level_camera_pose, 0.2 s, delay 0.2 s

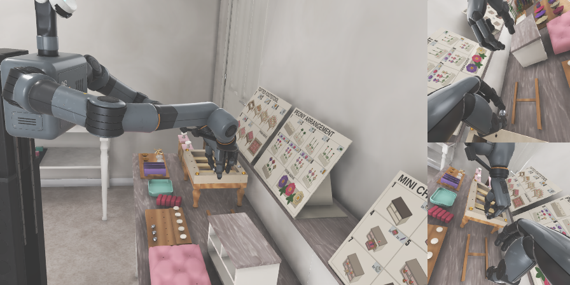R 70 506 1215, 0 100 0, 31 0 95, 42, tips 17 17 124, 26 76 124, 6 76 125, -13 40 66. L 53 565 1390, 6 100 7, -77 0 64, 2, tips 16 -33 123, 24 -58 125, 6 -45 64, -14 -42 56. Base. Camera 759, 3 32 95, 100 -8 0
R518626554500600500531500595042t500500500i500500500m500500500r500500500 L513641597506600507423500564002t500500500i500500500m500500500r500500500 B500500500

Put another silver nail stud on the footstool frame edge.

R517626554500600500531500595042m500499500r500501499 L520641610506600508421500562000t503490497i499511497
